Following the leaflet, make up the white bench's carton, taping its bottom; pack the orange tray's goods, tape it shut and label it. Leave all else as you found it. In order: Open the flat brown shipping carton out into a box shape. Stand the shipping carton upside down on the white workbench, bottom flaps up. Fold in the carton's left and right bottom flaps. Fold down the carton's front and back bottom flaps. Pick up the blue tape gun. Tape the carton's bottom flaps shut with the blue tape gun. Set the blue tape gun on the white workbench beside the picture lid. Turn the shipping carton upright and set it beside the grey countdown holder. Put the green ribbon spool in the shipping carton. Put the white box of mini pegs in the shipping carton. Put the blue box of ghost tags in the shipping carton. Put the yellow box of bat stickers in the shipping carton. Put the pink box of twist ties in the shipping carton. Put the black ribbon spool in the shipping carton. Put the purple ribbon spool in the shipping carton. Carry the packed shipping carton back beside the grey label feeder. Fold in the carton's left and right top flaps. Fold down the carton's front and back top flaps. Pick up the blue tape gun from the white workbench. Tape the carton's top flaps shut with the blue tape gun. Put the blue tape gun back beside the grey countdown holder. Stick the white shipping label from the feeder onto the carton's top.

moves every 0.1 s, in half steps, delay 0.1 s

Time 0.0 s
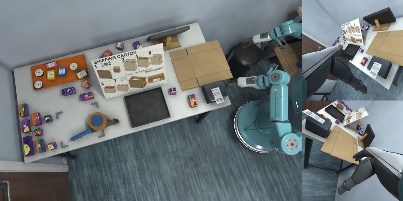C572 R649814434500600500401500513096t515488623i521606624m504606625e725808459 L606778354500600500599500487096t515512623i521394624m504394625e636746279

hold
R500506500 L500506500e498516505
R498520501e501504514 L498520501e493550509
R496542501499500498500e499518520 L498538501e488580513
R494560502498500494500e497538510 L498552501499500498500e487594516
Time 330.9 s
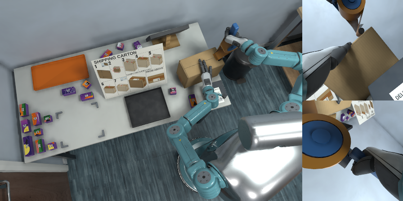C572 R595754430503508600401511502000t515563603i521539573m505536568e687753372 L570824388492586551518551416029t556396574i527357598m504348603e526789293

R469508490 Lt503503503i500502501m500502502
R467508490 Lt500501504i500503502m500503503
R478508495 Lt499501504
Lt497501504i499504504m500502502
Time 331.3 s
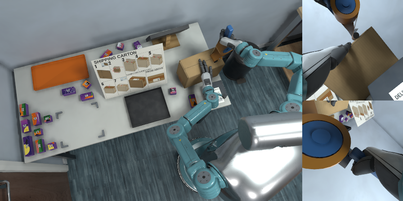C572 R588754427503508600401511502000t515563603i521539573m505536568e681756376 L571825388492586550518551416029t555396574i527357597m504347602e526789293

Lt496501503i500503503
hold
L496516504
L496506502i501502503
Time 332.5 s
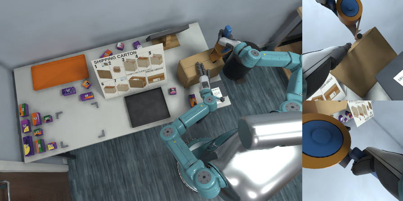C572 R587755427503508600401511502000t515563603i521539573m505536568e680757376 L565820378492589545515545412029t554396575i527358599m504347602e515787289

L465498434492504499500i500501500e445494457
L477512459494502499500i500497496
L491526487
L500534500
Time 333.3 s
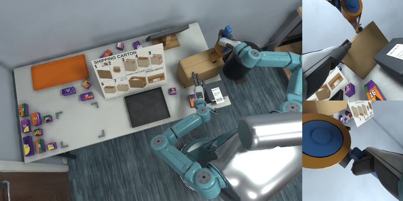C572 R587755427503508600401511502000t515563603i521539573m505536568e680757376 L559824365494590543512543411032t555396574i526355595m504344598e506789278

Li501504503m501504505
R496508502 Li502504503m501505506
R475508493502500496500 L498514502492500499500i502502500m501504505
R449510484503500494500 L498516504i502504503m500506507
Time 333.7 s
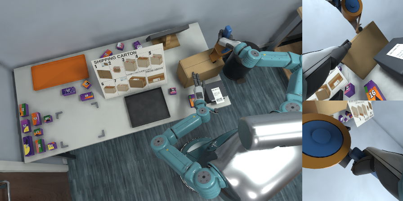C572 R587755426503508600401511502000t515563603i521539573m505536568e679757376 L559824365494590543512544411032t555396574i526355595m504344599e506790278

R438510479503500494500 L498518504i502504502
R436510479503502492500 Li502502500m500507508
R436510479505502493500 Li501503502m500508509
R436510479505500493500 Li501503503
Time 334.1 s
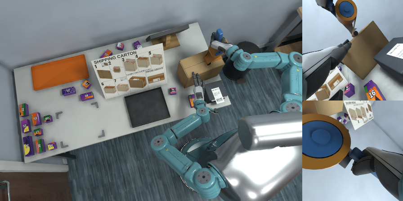C572 R575754422503507600401515502000t515563603i521539573m505536568e666761381 L559825365494590544512544411032t555396574i527355593m505343598e506790278

R436512477503500492500 Li500504504
R436512477503500492500 Li500504505m500509510
R434512478505500494500 Li500504505m500510511
R436512479505500494500 L498516502i500504506m500510511
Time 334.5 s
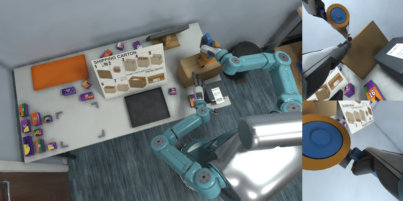C572 R562754416503505600402520502000t515563603i521539573m505536568e650763383 L559825365494590544512544411032t555396574i528355593m504343598e506790278

R436514479503500494500 Lm500510511
R436514479503502494500e432498494 Li500504506m500511512
R434514478505500494500 L498516502i499505506
R434514478505500494500 Lm501512513
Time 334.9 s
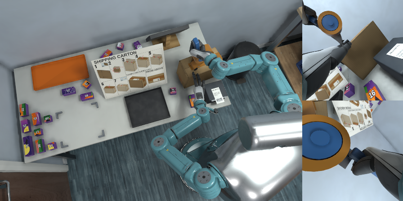C572 R549754411504503600403524503000t515563603i521539573m505536568e635763382 L559824365494590544512544411032t555396574i528355594m504344599e506790277

R436514479503500494500 Li499505506
R434514478503500492500 Li500505506m501513513
R421516473508500483500 Li500505507m501513514
R411520468513500471500 Lm501513514
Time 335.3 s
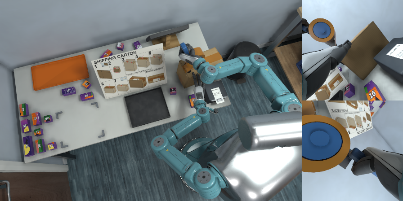C572 R535754405504500600405530503000t515563603i521539573m505536568e621762379 L559824365494589544512545411031t555396574i527356595m504345600e506790277

R409526467516500468500 Li499506507m501513514
R415524470518500468500 Lm501512512
R423532471516500466500 Li499505506m501511512
R429540474514498463500e430478446 Lm501511511
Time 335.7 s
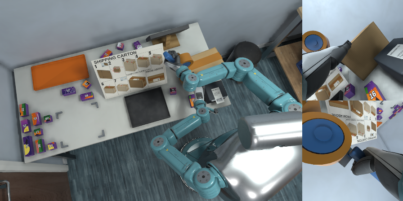C572 R517758397503489599414550508000t515563603i521539573m505536568e602759369 L559824365494589545512545412030t555396574i527357597m504346601e506790277

R436546479514498463500e436474444
R444548481514500463500e441486437 Li499504505m502513513
R449550484512498463500e444506431 Li499505505m502511511
R455548485512498465500e456516430 Li499504505m502512511
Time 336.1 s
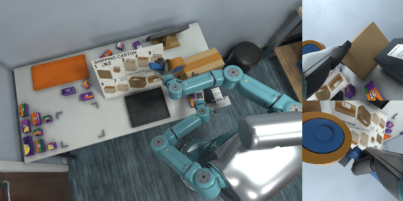C572 R503767392499477597430570516000t515563603i521539573m505536568e587755356 L559824365494589545512545412030t555396574i527356597m504346601e506790277

R473530493507498477500
Li499504504m502514512
Li499505505m502514513
R502502504 Lm502514513
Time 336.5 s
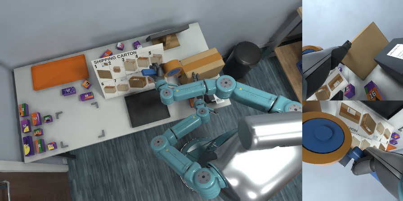C572 R497773389494471596442579520000t515563603i521539573m505536568e581757346 L559824365494589545512545412030t555396574i527356597m504346601e506790277

Lm502515513
R500500502500500496500 Li499505505m502515514
R507496507
R523488513 Li499505504m502515514
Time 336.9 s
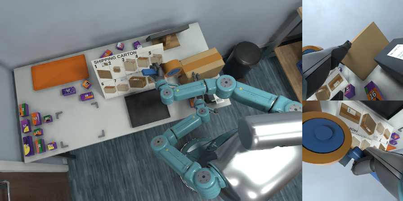C572 R497773389493471596442579520000t515563603i521539573m505536568e581758347 L559824366494589545512545412029t555396574i527357597m504347601e506790277

R532482516
R529480513 Li499505505
R517480510 Li498505505
R511484509 Lm502515515
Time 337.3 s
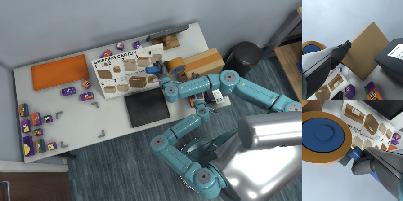C572 R502770391493471596442579520000t515563603i521539573m505535568e586757354 L559824366494589545512545412029t555396574i527357597m504347602e506790277

R509490507 Li498505506
hold
Lm502514514
hold
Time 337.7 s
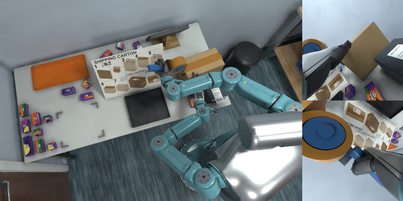C572 R504768392494471596441579520000t515563603i521539573m505535568e587756356 L559824366494589545512546412029t555396574i527357597m504347602e506790277

Li498504504m502513513
R504496504 Lm502513512
R511490507 Li499503504
R517482510 Li498504505
R519480512 Li498504504m502514513
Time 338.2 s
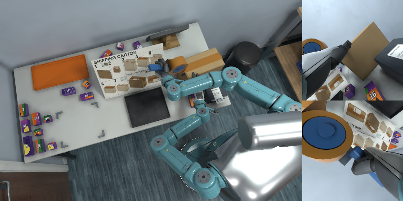C572 R505767392494471596441578520000t515563603i521539573m506535569e588756357 L559824366494589545512546412030t555396574i527357597m504346602e506790277

R513484510 Lm502515514
hold
R504498504
Li498504505
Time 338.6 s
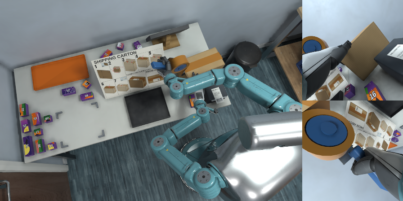C572 R507764393494472596441578519000t515563603i522539573m506534569e590755360 L559824366494589545512546412029t555396574i527357597m504346602e506790277

hold
R503496506
R509492507
R513486510
R515486512
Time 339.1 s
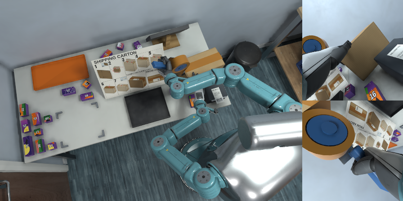C572 R508763393494472596440578519000t516563603i522539573m506534569e591754360 L559824366494589545512546412030t555396574i527357597m504346602e506790277

R513488510
Rt504522479 Li499504504m502515513
hold
Rt504522478
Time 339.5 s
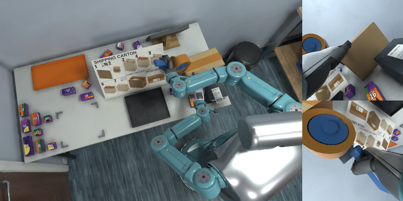C572 R510761394494472596440578519000t516563603i522540573m506534569e592753362 L559824366494589545512546412029t555396574i527357597m504347602e506790277

Li498503504
R503506506 Lm502516514
R503514506
R503524506 Lm502516515
R503528506 Li498504504
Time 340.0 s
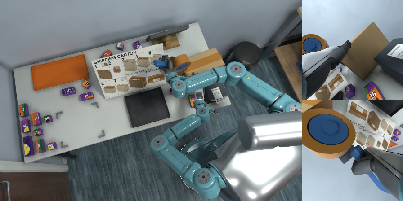C572 R510762394494472596440578519000t515563603i522540573m506534569e592754362 L559824366494589545512545412030t555396574i527356597m504347601e506790277

R503532506
R503534506
R503534506 Li498503503
R503530506
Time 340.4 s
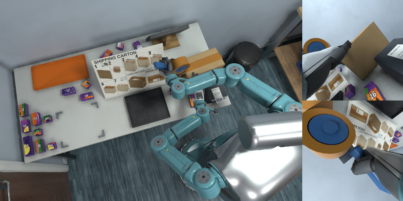C572 R510768394495472596440577519000t516564603i522540573m506534569e592757361 L559824366494589545512546412030t555396574i527357597m504347602e506790277

R484538498501500492500
R448554482500500496500
R427534471498498504500
R427482469492498513500
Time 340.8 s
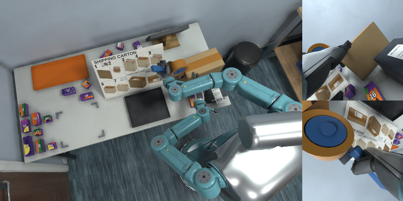C572 R505777393496472596440577520000t515564603i522540573m505535568e588761355 L559824366494589545512546412030t555396574i526357597m504347602e506790277

R446430478490498521500 L498514500
R463404486487498525500e480444484 L498500500
R483392494487498527500t505522478e497432512 L498486500i499503503
R496388500487498529500e507424527 L500476500m501514513
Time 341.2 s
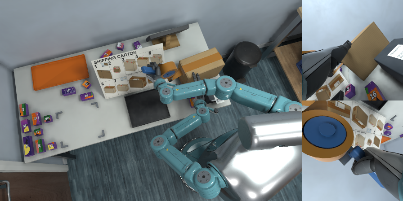C572 R494769388498477597430570515000t515564603i521540573m505535569e580755345 L559823366494589545512545411029t555396574i526357598m504347603e505789278

R504412502489500523500e511438523 L502468498i501499499
R504456500e505468509 L500464500i501497497m499509508
Re504492502 L500470500i501497497m499505504
Lm499492493
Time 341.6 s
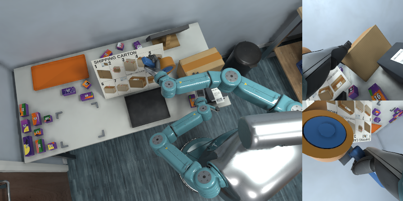C572 R494750388502485599418556510000t515564603i521540573m505535568e581743349 L559816365495591541512541410021t555396574i526358599m506361616e504786280

L500496500m499488489
Lm499488489
R500498500 Lm499492492
L481498490m500495494
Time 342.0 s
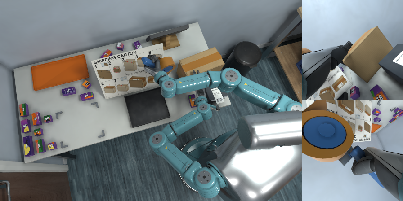C572 R494750388501485599418557510000t515564603i521540573m505535569e581743349 L559815365495591540512540409027t556396574i526357597m505352608e504785281

L445492474e454484461
L418488462m500498498e434474440
L408486457498498498500e434470430
R500500498498500500500 L408486457e438470424
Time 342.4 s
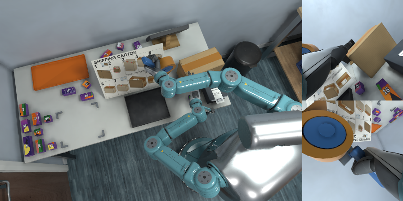C572 R494749388501485599418557510000t515564603i521540573m505535569e581743349 L549813361495591540512540409029t555396574i526357597m504347602e496782274

L410486457e443466421
R502494500501496506500 L411486455e449462418
R500484502508488517500 L410486455e457460415
R500478504511482525500 L410486457e466458414
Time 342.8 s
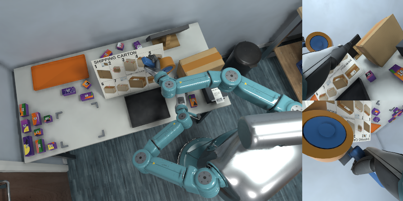C572 R493749388501485599417555509000t515564603i521540573m505535569e582743350 L529810351495592539514540409030t555396574i526357597m504346602e484775257

R502476504511480527500 L410486457e472456414
R500476504511478525500 L411486455502502502500e478454413
R500474504511476525500 L410486455
R500474502511474525500 L431488466
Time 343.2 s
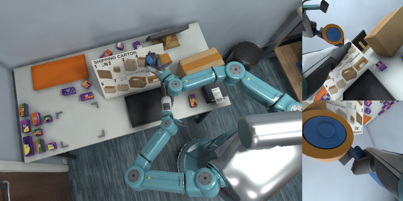C572 R493744389490475596407537500000t515564603i521540573m505535569e588745359 L510807342495592540513540409030t555396574i526357597m504346602e477765238

R500474500509474523500 L466492484
R500474500510472521500
R500474500510470519500
R498476498510468517500e535504528
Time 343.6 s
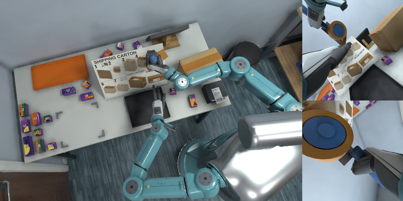C572 R492738388477466591403520483000t515564603i521540573m505535569e595747366 L501805337495591540512541409030t555396574i526357597m504346602e477761229

R498474496510468515500e533502526
R499474494511466513500e533502524
R499474494511464509500e532506522
R499474492509464505500e532504520
